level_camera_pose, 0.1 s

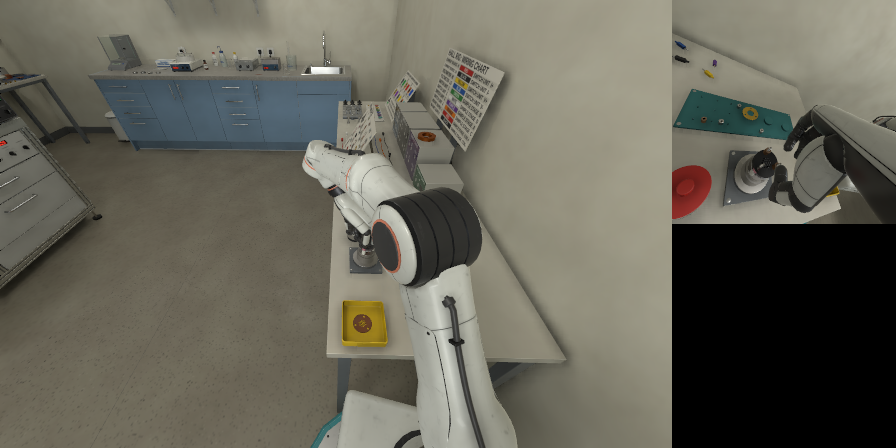R 96 559 526, 4 100 -1, 86 -4 -52, 16, tips 24 40 155, 24 93 157, 9 62 106, -14 57 94, -30 55 85. Camera 682, 0 68 73, 100 0 0
R524640381504600499586496448016t500500500i500500500m500500500r500500500l500500500

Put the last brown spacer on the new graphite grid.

R528638385504600499588496452016
